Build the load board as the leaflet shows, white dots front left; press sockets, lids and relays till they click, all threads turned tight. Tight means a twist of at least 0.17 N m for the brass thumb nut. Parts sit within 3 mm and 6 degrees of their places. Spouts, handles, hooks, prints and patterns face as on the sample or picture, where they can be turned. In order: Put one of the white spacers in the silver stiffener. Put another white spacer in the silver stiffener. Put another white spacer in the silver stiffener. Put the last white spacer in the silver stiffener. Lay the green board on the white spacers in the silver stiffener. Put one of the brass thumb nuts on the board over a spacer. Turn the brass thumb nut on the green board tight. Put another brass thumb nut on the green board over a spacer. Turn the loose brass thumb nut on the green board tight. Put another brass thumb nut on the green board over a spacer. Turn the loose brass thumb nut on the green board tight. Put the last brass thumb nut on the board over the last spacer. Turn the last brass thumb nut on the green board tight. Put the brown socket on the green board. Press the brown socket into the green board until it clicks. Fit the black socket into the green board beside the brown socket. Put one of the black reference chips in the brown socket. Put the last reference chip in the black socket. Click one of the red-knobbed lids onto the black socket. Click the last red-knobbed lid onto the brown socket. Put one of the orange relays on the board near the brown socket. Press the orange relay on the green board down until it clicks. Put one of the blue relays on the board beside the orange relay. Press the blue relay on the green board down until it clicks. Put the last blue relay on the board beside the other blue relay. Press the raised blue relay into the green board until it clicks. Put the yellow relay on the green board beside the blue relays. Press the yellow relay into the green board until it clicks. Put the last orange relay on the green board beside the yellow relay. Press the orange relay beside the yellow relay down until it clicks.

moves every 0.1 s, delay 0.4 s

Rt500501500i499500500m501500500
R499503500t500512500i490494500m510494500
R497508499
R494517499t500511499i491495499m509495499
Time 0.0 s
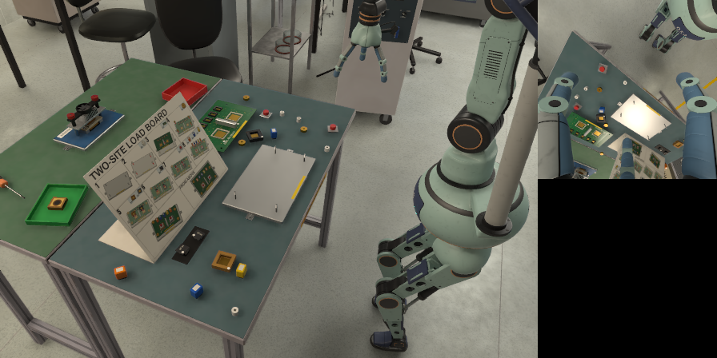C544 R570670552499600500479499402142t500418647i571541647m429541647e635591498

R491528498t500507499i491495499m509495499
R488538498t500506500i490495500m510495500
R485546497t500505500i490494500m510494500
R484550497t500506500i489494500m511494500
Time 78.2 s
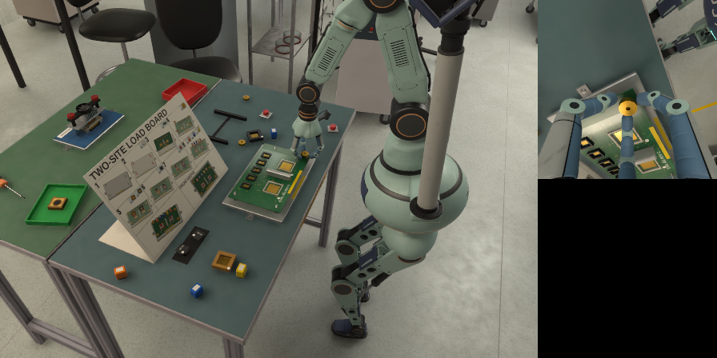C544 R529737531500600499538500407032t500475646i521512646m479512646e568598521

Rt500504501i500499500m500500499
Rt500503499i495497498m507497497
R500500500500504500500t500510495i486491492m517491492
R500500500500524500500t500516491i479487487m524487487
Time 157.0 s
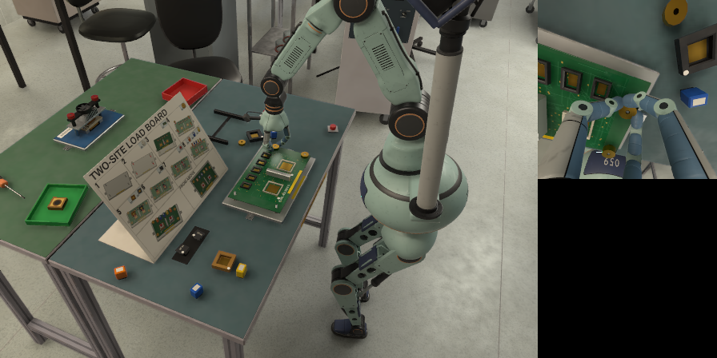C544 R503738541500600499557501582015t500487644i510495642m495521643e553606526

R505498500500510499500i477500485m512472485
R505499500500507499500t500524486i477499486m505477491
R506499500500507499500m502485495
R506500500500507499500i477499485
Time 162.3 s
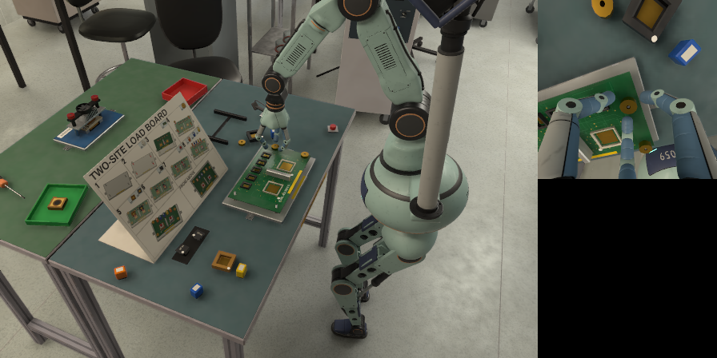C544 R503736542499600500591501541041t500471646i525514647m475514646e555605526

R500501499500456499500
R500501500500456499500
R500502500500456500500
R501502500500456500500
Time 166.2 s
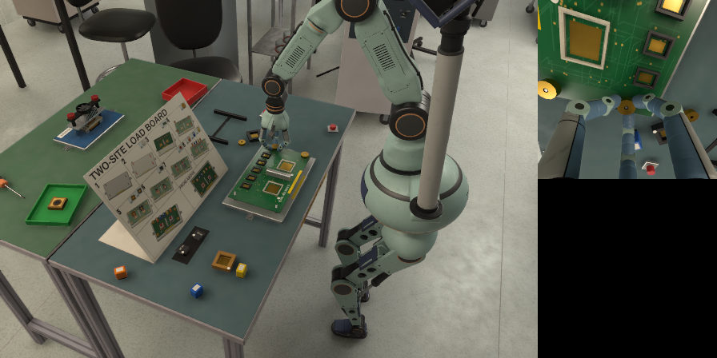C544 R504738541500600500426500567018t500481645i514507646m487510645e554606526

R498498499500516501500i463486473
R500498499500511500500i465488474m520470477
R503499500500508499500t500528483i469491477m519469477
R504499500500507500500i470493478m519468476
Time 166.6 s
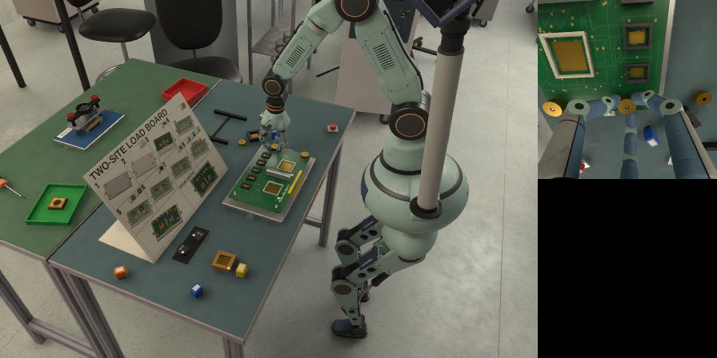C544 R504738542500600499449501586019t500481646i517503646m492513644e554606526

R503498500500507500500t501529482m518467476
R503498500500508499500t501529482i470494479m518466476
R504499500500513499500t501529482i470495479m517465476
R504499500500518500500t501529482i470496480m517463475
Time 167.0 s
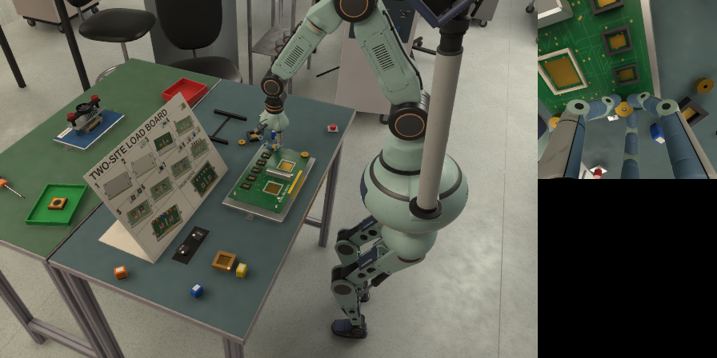C544 R503738541500600499464501593016t500481646i512501644m492514644e553606526

R504498500500520500500t501528483i470498481m515462476
R504498500500520500500t501528483i470499481m514460475
R503498500500516500500t501530481i470501482
R508499499500510499500t500524486i475492480m516478482
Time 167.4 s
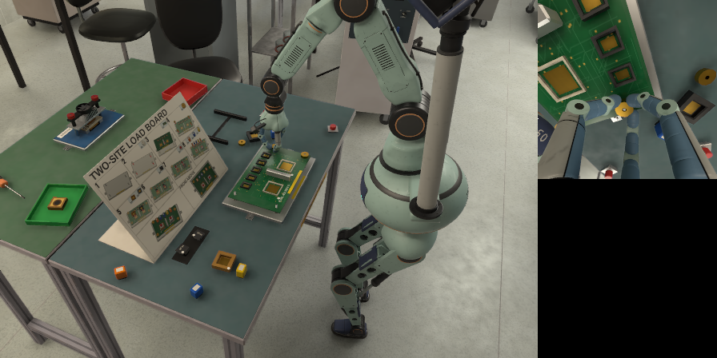C544 R503738541500600499483501599016t500482645i512500644m494515644e553606526

R510499500500507499500t500523486i476492481m512483486
R510499500500507498500i476493482
R509500500500507498500
R508500502500507499500m511486488
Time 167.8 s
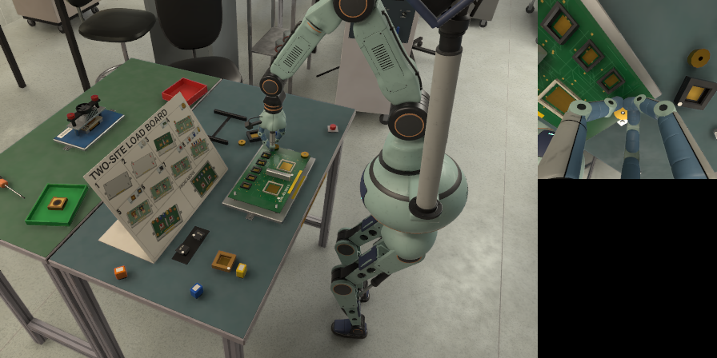C544 R501737541499600500505500600003t500487643i506497640m504508637e553606526

R507501504500512499500t500519489i476498484m510487490
R505503504500518499500t500517490i477498485m508488491
R504504503500520499500t500519489i475498484m509488490
R504504503500520500500t500493504i499513507m487500510
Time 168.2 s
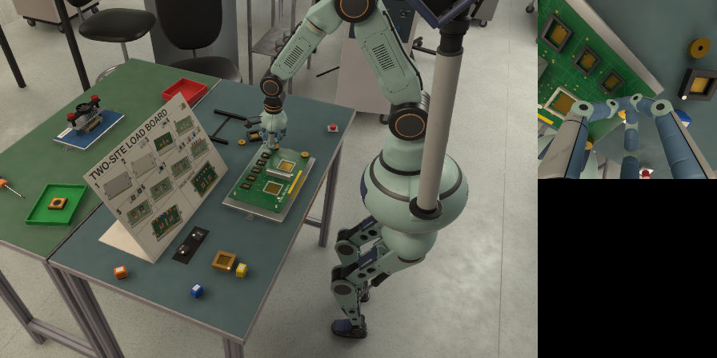C544 R503737540499600500516500599002t500491642i506492639m506504636e554605526

R503504503500520499500
R502505503500521499500m489500509
R502506502501521499500i494511504m494500506
R502506501501521499500t500503499i495511502m493502504
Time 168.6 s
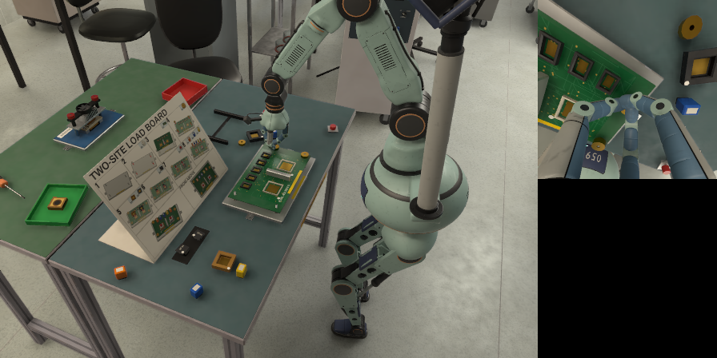C544 R503736540499600499541501591004t500490643i508491640m507503636e555605526

R502506501500520499500t500508497i491509499m497500501
R502507501500520499500t500509497i490509498m499499501
R502506501500521499500t500507497i491509499m498499501
R503506502500521499500m498499502
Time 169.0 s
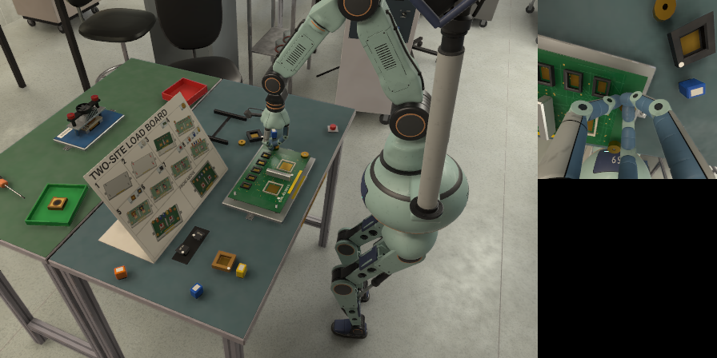C544 R503736541499600500568501574005t500483647i509491644m502501642e555605526

R503506502500521499500
R503506502500521499500
R503506502500521499500m499500502
R503506501500520499500t500507497i490509499m500499501
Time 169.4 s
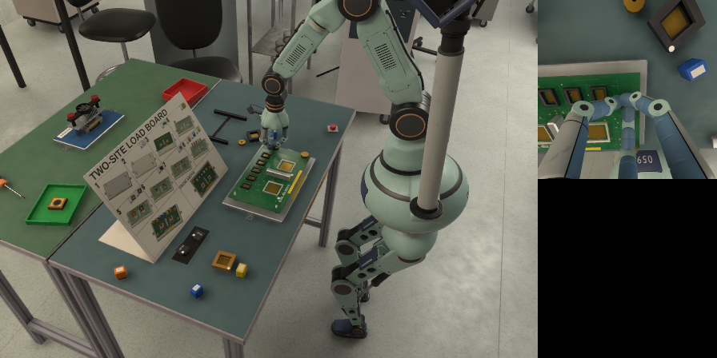C544 R503736541499600500587501550004t500485646i509491643m501501641e555605526

R503506501500512499500t500508496i489508498m501499500
Rt500509496i488507497m502499500
Rt500510496i487507497m503498500
Rt500510495i486506496m504498499
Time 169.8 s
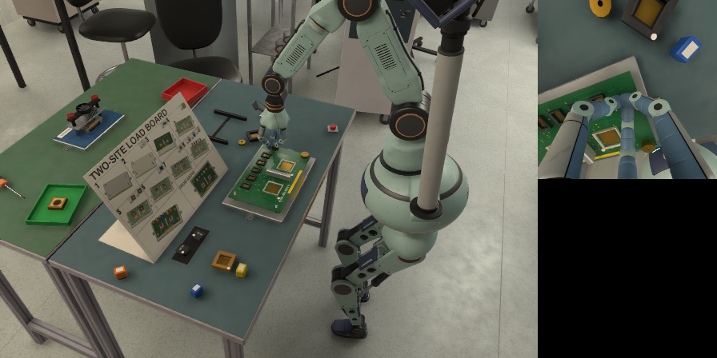C544 R503736541499600500598501520003t500485646i509491643m501500641e555605526

R500500501500500500500t500507497i489508499m501500501
Rt500505498i492509500m498501502
Rt500505498i491507499m499499501
Rt500506497i489506497m501498499
R500500500500500500500t500507497i488505497m502497499
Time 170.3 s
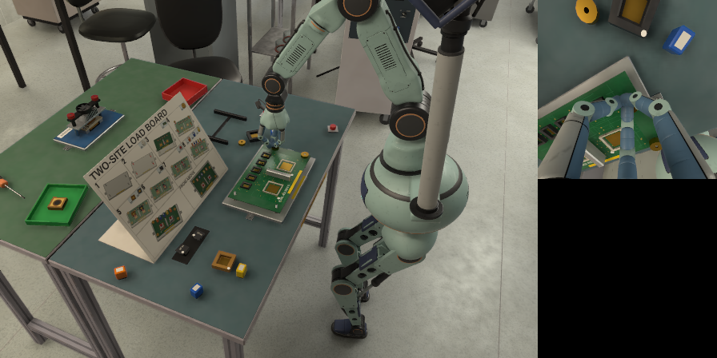C544 R503736541499600500599501513002t500486646i509491643m501500641e555605526

Rt500508496i487504495m503497498
Rt500508496i486503495m504495497
Rt500508495i485502493m505495496
Rt500509495i486500493m506494495
R502503500t500505496i489502494m502496497
R504505500500500498500t500495499i501509499m489503502
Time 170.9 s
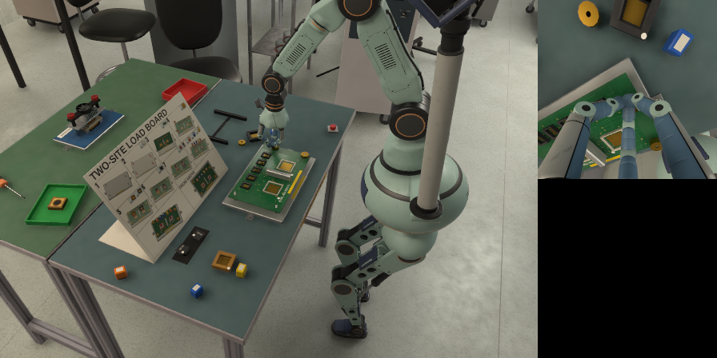C544 R503735541498600500599502513000t500488646i509495644m501502642e555605526

R505506500t500485501i514517503m477511505
R504505499499500499500t500483501i518520504m473514506
Ri519522505m473514507
Rt500494501i512517503m474515508
Rt500499501i503506501m474516509
Ri498501500m474516509
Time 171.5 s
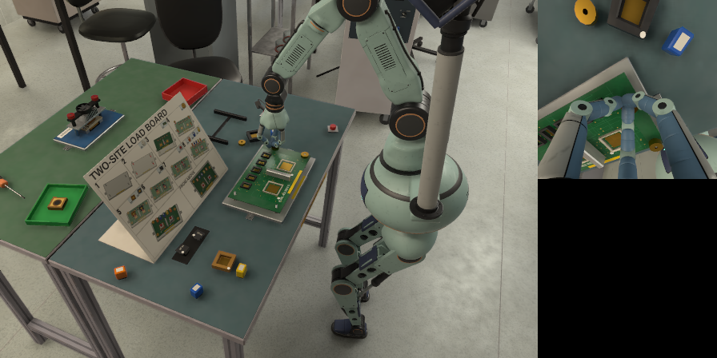C544 R503736542499600500599501513010t500479646i513497642m496503639e554605526

Rt500501500i497498500m473516509
Ri498498500m473517509
Rt500501500i498498500m485509505
Rt500501500m507496499
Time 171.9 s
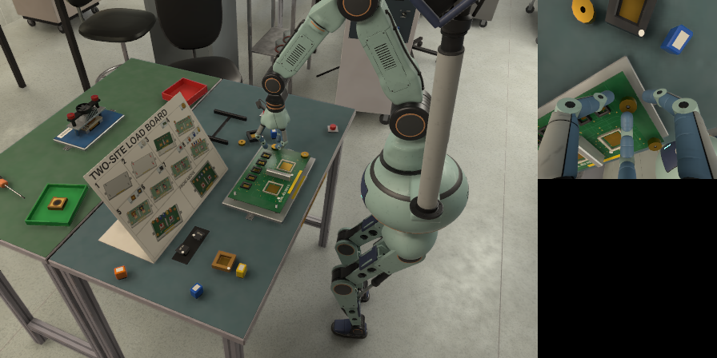C544 R504736542500600499599501513037t500470647i528517647m485508640e555605526

Rm514492498
Rm513492498
hold
Rm503498499
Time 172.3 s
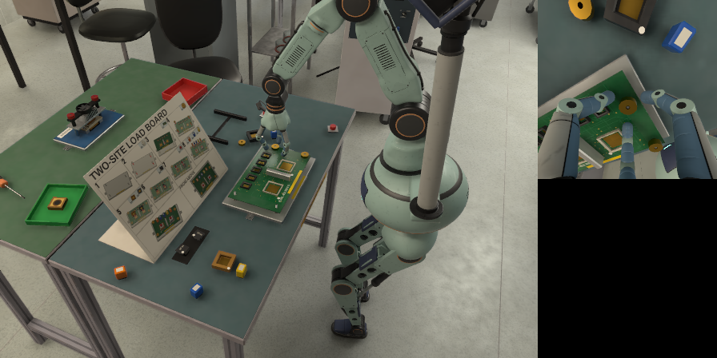C544 R504737541500600499599500513053t500471647i525515647m461523649e554605526

hold
hold
hold
hold
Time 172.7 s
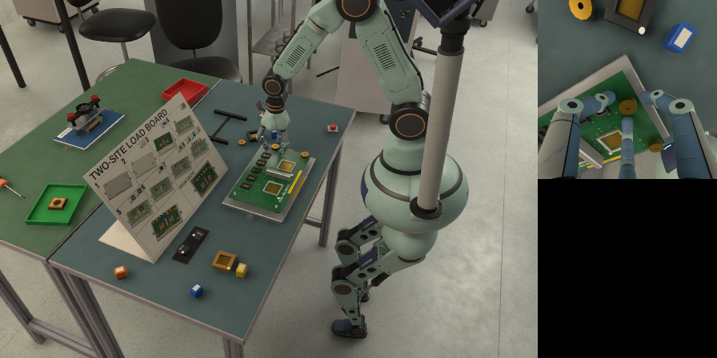C544 R504737541500600499599500513041t500472647i524514647m475514647e554605526

hold
R500501501500495500500
R500501501500489500500
R500500500500481500500
R500500500500472500500
R500500500500464500500
R500500500500459500500
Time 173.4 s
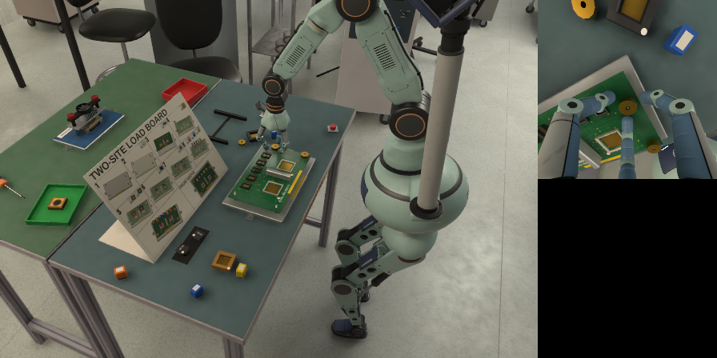C544 R504737541500600499598500521041t500472647i524514647m476514647e554606526

R500501500500456500500
R500501500500455500500
R500500500500455500500
R500500499500455500500
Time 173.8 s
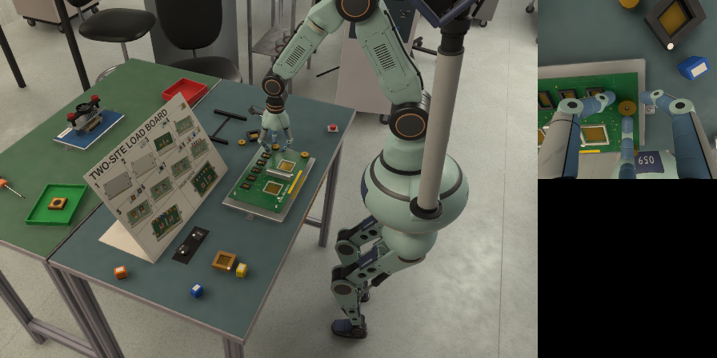C544 R504737541500600500574500567041t500472647i524514647m476514647e554605526

R501501499500455500500t500499500
R501501500500455500500
R500500501500455500500
R500500501500456500500
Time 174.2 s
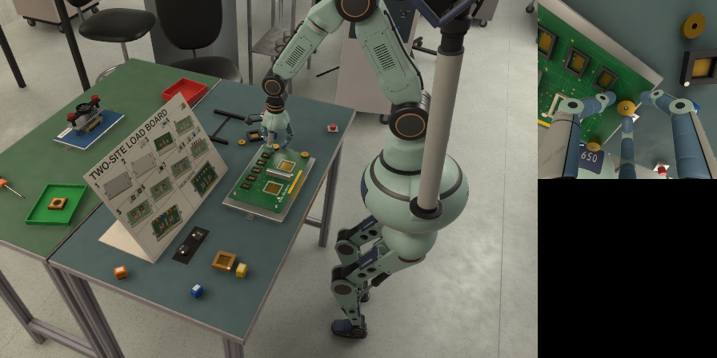C544 R504737541500600500506500600040t500472647i524514647m476514647e554606526

R500500500500461500500
R500500500500468499500
R500500500500477499500
R500501500500486500500t500505500i495497500m504497500
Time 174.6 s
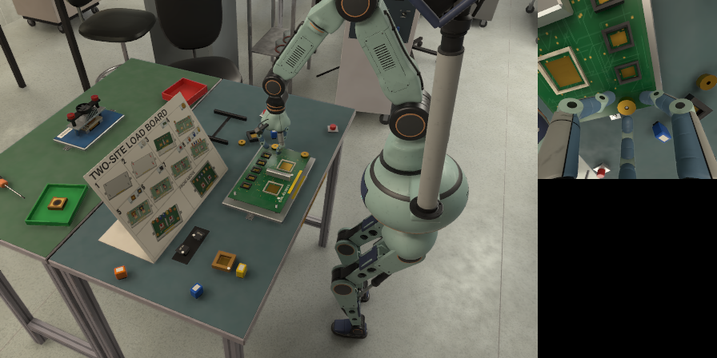C544 R504738541500600500449500586041t500472647i524514647m476514647e554606526

R500500500500494500500
R500500500500498500500t500505500m505497500
Rt500505500i495497500m505498500
Rt500505500i495497500m505498500
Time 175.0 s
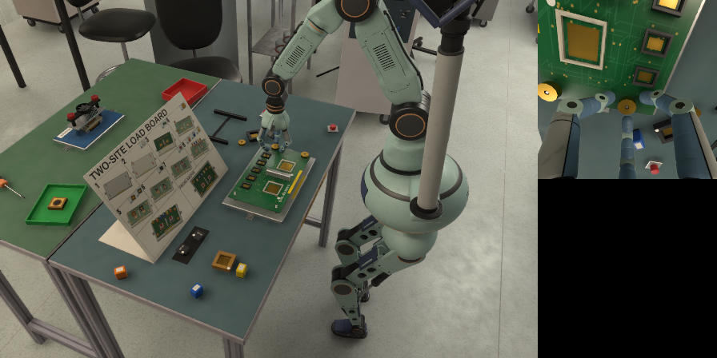C544 R504738541500600500421500562039t500473647i524514647m476514647e554606526

Rt500505500m505498500
Rt500501500i495497500m505497500
Ri499499500m505497500
Rt500512494i485491492m514492492
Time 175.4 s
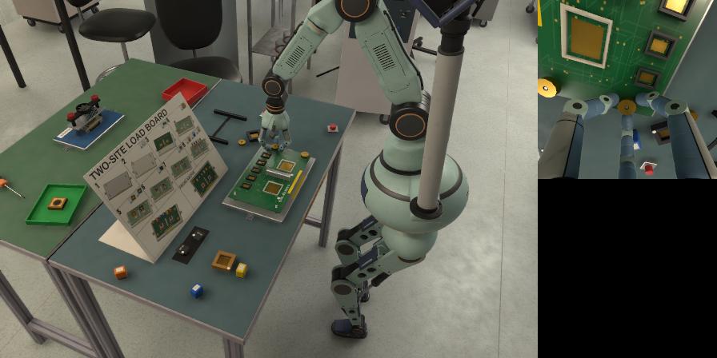C544 R504738541500600500420500560026t500479647i518510647m482511647e554606526

Rt500524487i472484480m527484480
Rt500532480i463479468m535479468
Ri465479469m533479470
Ri466479470m532479471
hold
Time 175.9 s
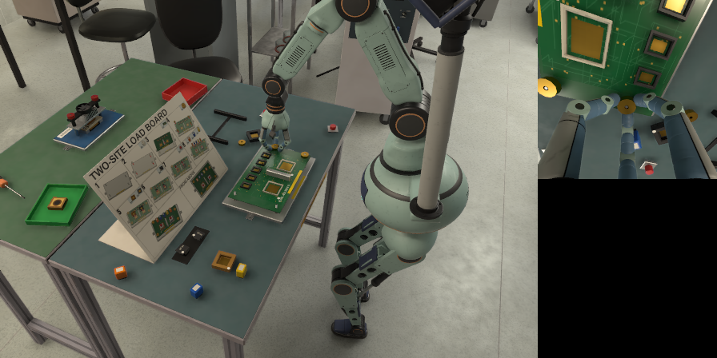C544 R504738542500600500420500560020t500481646i515509647m486509647e554606526

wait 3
R500498499
hold
hold
R500498499500509500500i467478470m531477471
R500498500500518500500
R500498499500521500500
R500498499500521500500i465480470m529475472
R499498499500521500500
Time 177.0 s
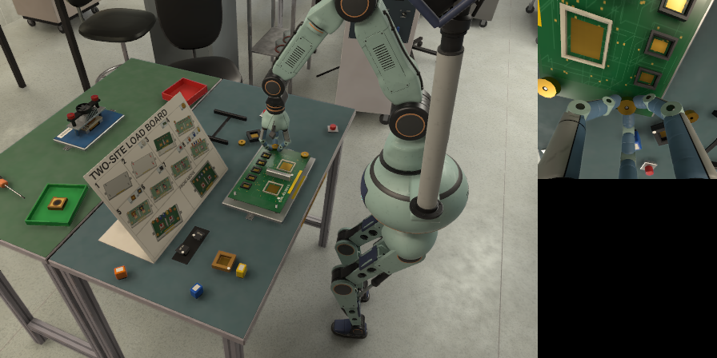C544 R504738541500600500423500564018t500482646i514509646m488510646e553606526

R499498499500521501500i462483470m525472473
R499498498501516501500
R500500499500496500500i460486469m521469474
Rt501531481i463488471m521467474
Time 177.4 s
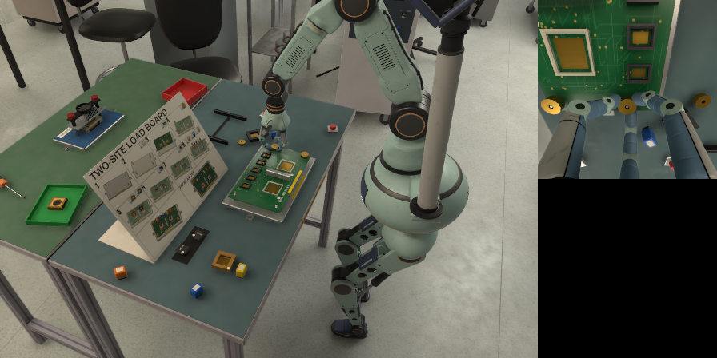C544 R504738542501600499446501584019t500481646i518505646m492513645e553606526

R504500501t501530481i466488473m520466473
hold
Rt501530481i467489474m520464473
Rt501522488i476490484m519473481
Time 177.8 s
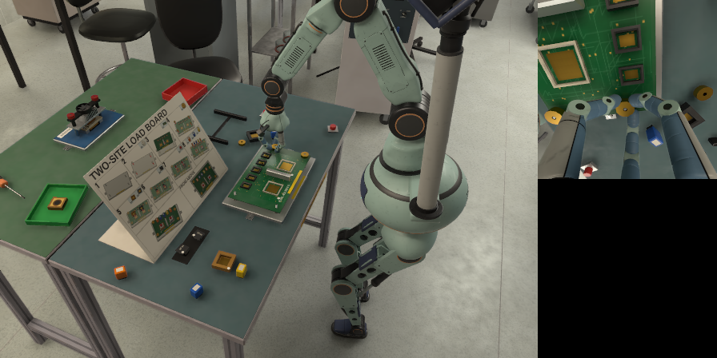C544 R503738541500600499449501586016t500482646i513504645m492515644e553606526

R505499501t500507497i492497496m506493496
Rt500499500i501501500m499501500
R504499501t500497500i502502500m497501500
R503498501t500495499i504503499m493502500
R501494501500499499500t500494500i505506499m490502501
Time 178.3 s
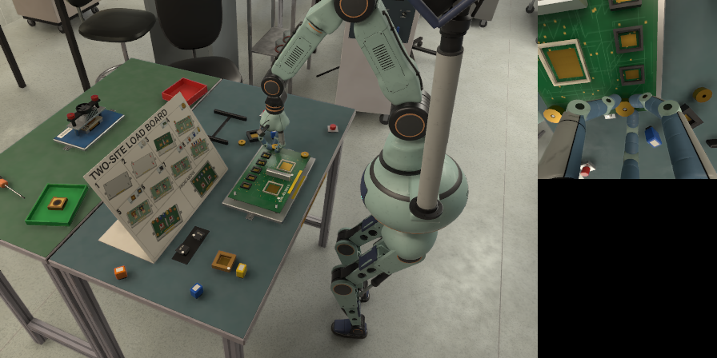C544 R504738541500600499450501586019t500480646i515504646m493515644e553606526

R498488502500498499500i505507500m488498502
R490484506500494500500t500499501i504506501m491496502
R480484511500488500500t500500501m494497501
R469489517500481500500
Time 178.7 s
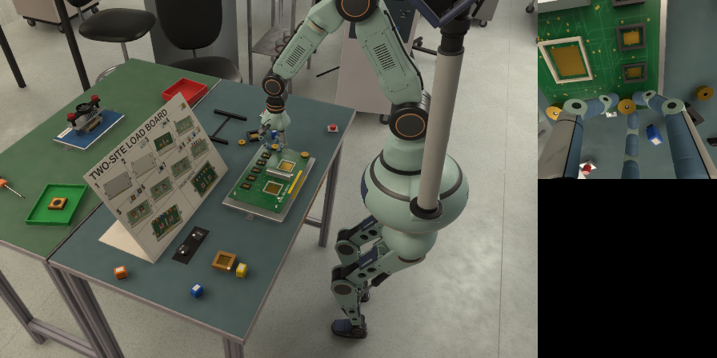C544 R504736542501600499449501586029t500476646i520508646m487517645e554605526

R460495522500475500500m499500500
R456500524500473500500
R459505522500475500500
R467512518500479501500
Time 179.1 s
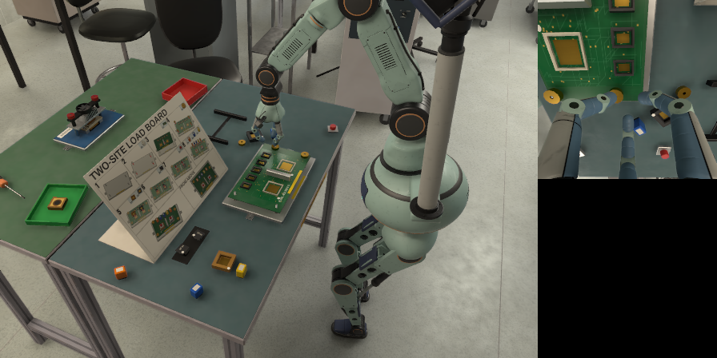C544 R496730546501600499434501575037t500474647i523513646m478514646e553606527

R477517513500485501500
R488516507500493501500m499499500
R495512502501497501500
R499506500
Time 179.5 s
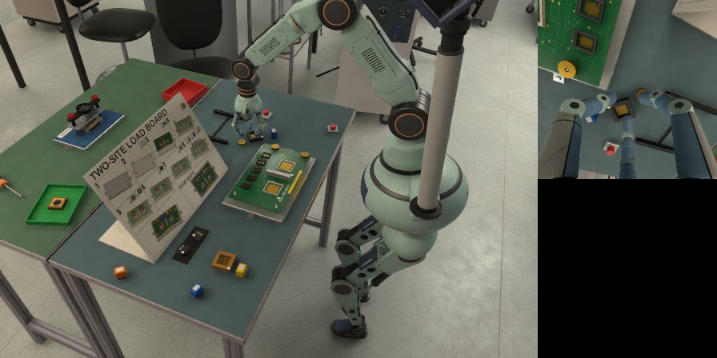C544 R479732556501600499411502546037t500474647i523513647m478514646e542616533

R500502500500500500500
hold
hold
hold
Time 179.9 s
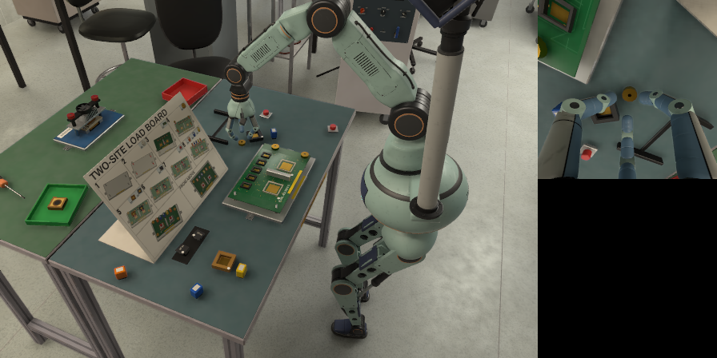C544 R475737557501600500408501539037t500474647i523513647m477513646e538620534

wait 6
R499505499
R499509498
R498513498
R498515499500500501500t500506499i496498500m504498500
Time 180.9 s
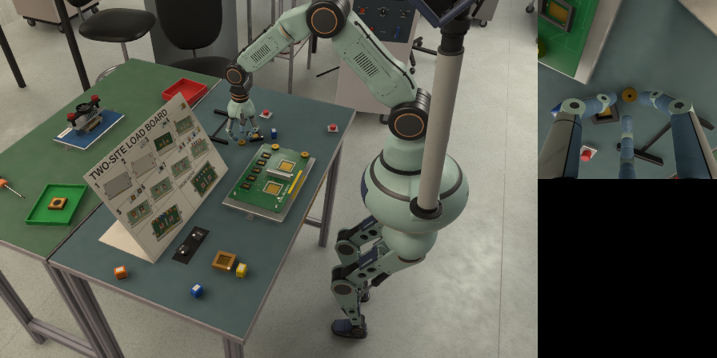C544 R475738558501600499408501539037t500474647i523513647m477513646e538620534

R499513500
R501509500t500506500i496498500m504498500
R501505500t500505500i496497500m504498500
R500502500t500504500i496497500m504498500
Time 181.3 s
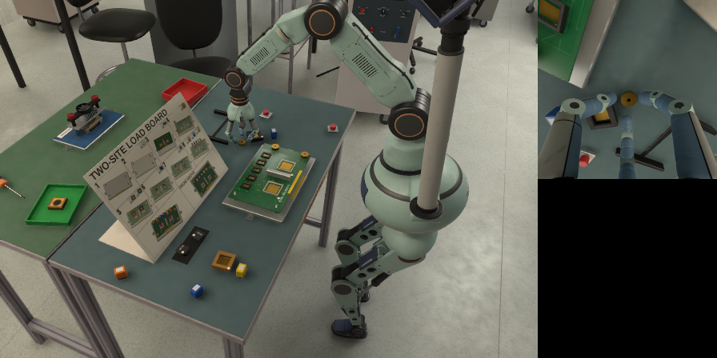C544 R475742557501600500408501540037t500474647i523513647m477513646e535623535

Rt500505500i496497500m504498500
Rt500501500i499500500m502499500
Rt500508496i489494495m511494495
Rt500517491i478488487m521488487
